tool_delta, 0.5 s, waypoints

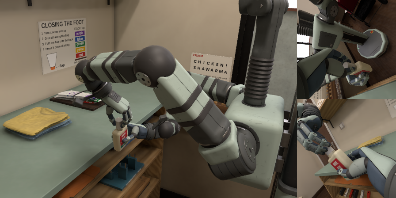R -80 463 849, -48 8 -88, -86 -23 45, 23, tips 13 18 105, 18 54 106, 3 53 105, -11 52 102. L -79 397 823, 2 94 33, -97 -7 24, 14, tips 16 -26 104, 18 -52 105, 3 -54 105, -11 -48 102. Base. Camera 1331, 2 35 94, 100 -4 0

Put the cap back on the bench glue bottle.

R500499502501500500486t500524492i499485495m501494497r500497499 L501500500500499531487t493483494i499513495m501508496 B500500500
